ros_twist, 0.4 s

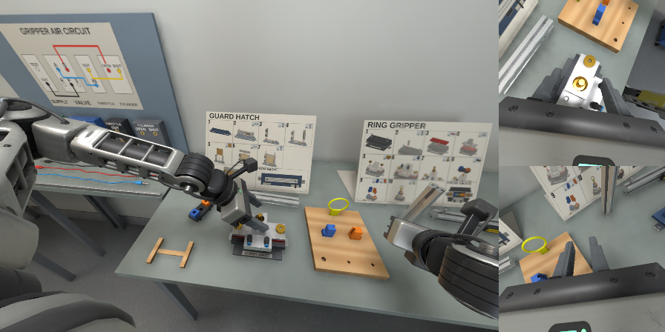R 462 -217 145, 81 -11 -58, -13 -99 0, 24. L 377 109 126, 33 -55 -77, -86 -51 0, 65. Base. Head 22 38. Camera 120 33 494, 73 30 -61, 38 -92 0

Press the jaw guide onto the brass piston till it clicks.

right_twist: {linear: {x: 0.000, y: 0.000, z: 0.000}, angular: {x: 0.00, y: 0.00, z: 0.00}}
right_gripper: {position: 0.024}
left_twist: {linear: {x: -0.024, y: 0.040, z: 0.073}, angular: {x: 0.00, y: 0.00, z: 0.00}}
left_gripper: {position: 0.065}
cmd_vel: {linear: {x: 0.000, y: 0.000}, angular: {z: 0.000}}
head: {pan: 0.00, tilt: 0.00}
